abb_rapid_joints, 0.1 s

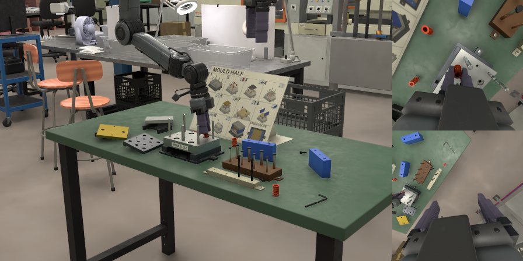R joints -10 110 -4 121 -68 10 124, 342 -472 478, 0 0 -100, 0 -100 0, 94. L joints -8 13 -48 89 2 -66 21, 271 30 89, 14 -7 -99, -45 -89 0, 19. Torso joints 766. Base. Camera 49 -1745 622, 10 95 -29, 99 -11 -2
T_ROB_R: MoveAbsJ [-9.8,110.0,-4.3,120.7,-67.5,9.7,123.6], vmax, fine, tool0;
T_ROB_R: g_MoveTo 94.0;
T_ROB_L: MoveAbsJ [-7.6,12.5,-48.4,88.7,2.2,-66.1,21.1], vmax, fine, tool0;
T_ROB_L: g_MoveTo 18.8;
Set_torso [766.0];
Set_base [0.0,0.0,0.0];

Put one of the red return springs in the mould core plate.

T_ROB_R: MoveAbsJ [-9.8,110.1,-4.2,120.7,-67.5,9.7,123.6], vmax, fine, tool0;
T_ROB_L: MoveAbsJ [-7.0,10.7,-47.0,87.1,0.8,-69.0,20.8], vmax, fine, tool0;
T_ROB_L: g_MoveTo 10.1;
Set_base [0.0,-0.1,0.0];
